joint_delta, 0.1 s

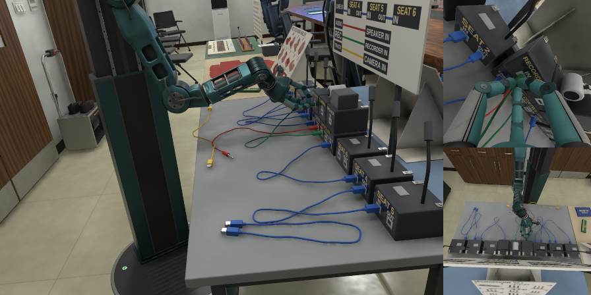R joints -63 12 98 39 -78 47, 255 510 111, 33 76 -55, 93 -17 33, 5, tips 0 -12 152, 8 5 151, -10 6 152. Torso joints 677. Base. Camera 1131 -271 508, -81 40 -43, 49 87 -10

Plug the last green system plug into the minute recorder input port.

R480515490446501501495t500502499i497499499m504498499 B500500500
